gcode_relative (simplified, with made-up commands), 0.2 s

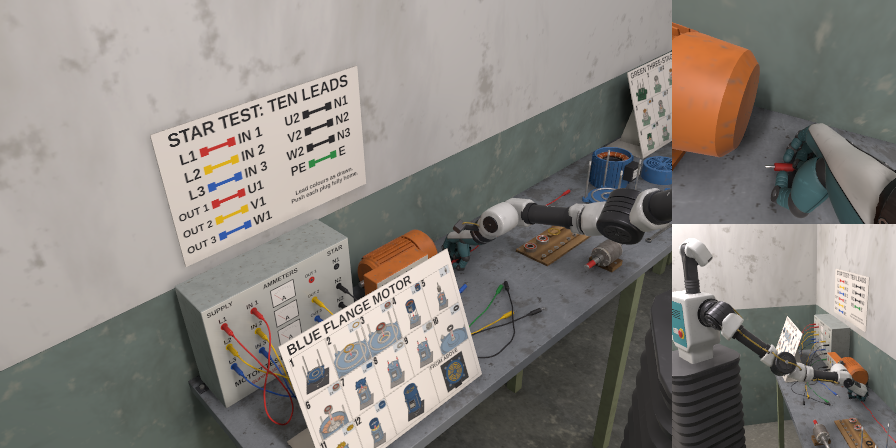R 572 -512 -4, 22 20 -96, 67 -74 0, 6, tips 18 32 106, 18 61 108, 6 43 74, -10 40 66, -21 39 60. Base. Camera 342 872 1004, 32 -79 -52, -94 -32 -9

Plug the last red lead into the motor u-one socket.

G91 G1 X0.0 Y0.0 Z0.0 A0.0 B0.0 C0.0 S1.7
M100 (thumb) 0.9 3.9 -3.1
M100 (index) 1.3 -6.0 -2.8
